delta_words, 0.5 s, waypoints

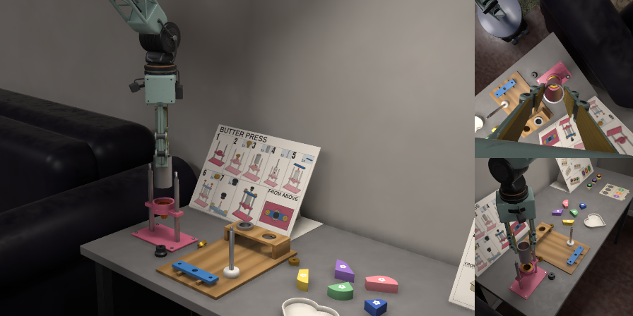R -209 501 1649, 0 100 -1, -6 1 100, 50. Camera 1539, 0 29 96, 100 -1 0

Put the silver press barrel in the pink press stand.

R down 41 tipaway 1 close 9
